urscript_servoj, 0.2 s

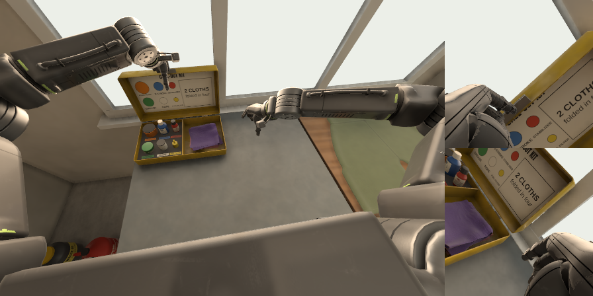R joints 100 60 -115 121 52 -44 57, 503 -179 161, 5 4 -100, 92 39 6, 61, tips 12 -11 103, 13 89 104, 5 37 62, -8 34 55, -18 33 50. L joints 100 32 -95 87 59 -65 63, 661 110 289, 16 -1 -99, -99 2 -16, 59, tips 12 10 103, 13 -87 105, 6 -36 62, -8 -34 56, -18 -33 50. Torso joints 738. Base. Head -9 56. Camera 124 -11 596, 55 -8 -83, -15 -99 0
servoj([1.7529, 1.0456, -2.0138, 2.1128, 0.9116, -0.7712, 0.9862]) # right
rq_move(62) # right
set_thumb([0.012, -0.011, 0.103]) # right
set_index([0.013, 0.089, 0.104]) # right
set_middle([0.005, 0.037, 0.062]) # right
set_ring([-0.008, 0.034, 0.055]) # right
set_little([-0.018, 0.033, 0.050]) # right
servoj([1.7442, 0.5551, -1.6640, 1.5139, 1.0265, -1.1288, 1.0977]) # left
rq_move(69) # left
set_thumb([0.012, 0.010, 0.103]) # left
set_index([0.013, -0.087, 0.105]) # left
set_middle([0.006, -0.036, 0.062]) # left
set_ring([-0.008, -0.034, 0.056]) # left
set_little([-0.018, -0.033, 0.050]) # left
set_torso([0.738])
set_base([0.000, 0.000, 0.0000])
set_head([-0.1487, 0.9807])

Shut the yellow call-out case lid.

servoj([1.8291, 1.1580, -2.0458, 2.1759, 1.0538, -0.7992, 0.7967]) # right
set_thumb([0.012, -0.011, 0.104]) # right
set_index([0.013, 0.090, 0.104]) # right
set_middle([0.005, 0.037, 0.061]) # right
set_little([-0.017, 0.033, 0.050]) # right
servoj([1.7493, 0.3957, -1.6190, 1.1060, 1.1811, -1.1104, 0.8127]) # left
rq_move(68) # left
set_index([0.013, -0.089, 0.104]) # left
